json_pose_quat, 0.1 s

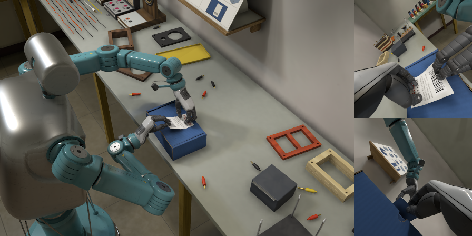R 514 -70 887, 93 -1 -37, 37 9 92, 0, tips 16 43 124, 21 53 125, 5 52 125. L 596 -65 876, -5 7 -100, -31 95 9, 22, tips 15 -28 124, 21 -65 125, 4 -66 125. Base. Camera 64 -1005 1969, 33 62 -71, 88 -48 -1
{"right": {"position": [0.514, -0.070, 0.887], "rotation": [0.418, 0.560, 0.609, 0.375], "gripper": 0.000, "thumb": [0.016, 0.043, 0.124], "index": [0.021, 0.053, 0.125], "middle": [0.005, 0.052, 0.125]}, "left": {"position": [0.596, -0.065, 0.876], "rotation": [0.020, 0.159, -0.986, -0.040], "gripper": 0.022, "thumb": [0.015, -0.028, 0.124], "index": [0.021, -0.065, 0.125], "middle": [0.004, -0.066, 0.125]}, "base": [0.000, 0.000, 0.000]}

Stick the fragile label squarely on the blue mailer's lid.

{"right": {"position": [0.515, -0.070, 0.887], "rotation": [0.417, 0.560, 0.610, 0.375], "thumb": [0.018, 0.062, 0.116], "index": [0.020, 0.042, 0.120], "middle": [0.005, 0.044, 0.122]}, "left": {"position": [0.595, -0.064, 0.871], "rotation": [0.020, 0.159, -0.986, -0.041], "gripper": 0.024, "index": [0.021, -0.066, 0.126]}}
